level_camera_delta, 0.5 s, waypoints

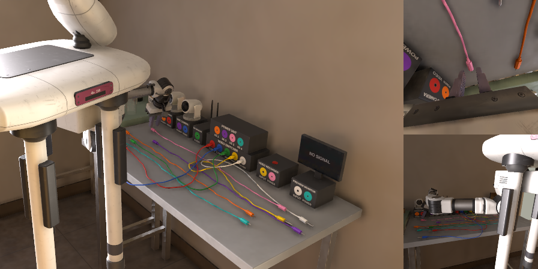R -178 839 2046, -22 93 30, -82 -1 -57, 26. Base. Camera 1729, 2 40 92, 100 -6 0

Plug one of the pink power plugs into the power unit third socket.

R501522500 B500500500
